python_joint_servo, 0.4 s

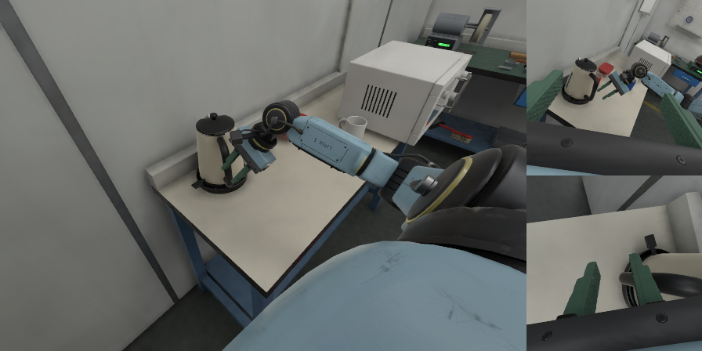R joints 12 52 -6 101 -107 72 -82, 474 -367 169, 45 41 -79, 88 -5 47, 34. L joints 41 32 -17 136 -101 61 11, 374 49 490, 34 -93 -11, -92 -36 17, 110. Torso joints 387. Camera 77 -61 606, 50 -55 -67, -74 -68 0
right.servo_j([0.210, 0.913, -0.097, 1.766, -1.864, 1.249, -1.424])
right.gripper.move(0.034)
left.servo_j([0.710, 0.562, -0.300, 2.377, -1.766, 1.060, 0.200])
left.gripper.move(0.110)
torso.move(0.387)

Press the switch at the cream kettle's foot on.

right.servo_j([0.629, 0.688, -0.513, 1.587, -2.421, 1.419, -1.131])
right.gripper.move(0.008)
left.servo_j([0.711, 0.562, -0.299, 2.377, -1.766, 1.060, 0.201])
